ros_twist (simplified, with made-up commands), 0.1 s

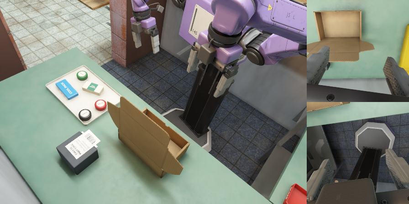R 412 -61 317, -7 28 -96, 20 -94 -29, 94. L 497 312 493, 0 0 -100, 0 100 0, 94. Base. Camera 883 544 886, -43 -47 -77, -81 58 10

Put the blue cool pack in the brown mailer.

right_twist: {linear: {x: 0.011, y: -0.114, z: -0.017}, angular: {x: -0.43, y: -0.07, z: -0.37}}
right_gripper: {position: 0.094}
left_twist: {linear: {x: 0.000, y: 0.000, z: 0.000}, angular: {x: 0.00, y: 0.00, z: 0.00}}
left_gripper: {position: 0.094}
cmd_vel: {linear: {x: 0.000, y: 0.000}, angular: {z: 0.00}}
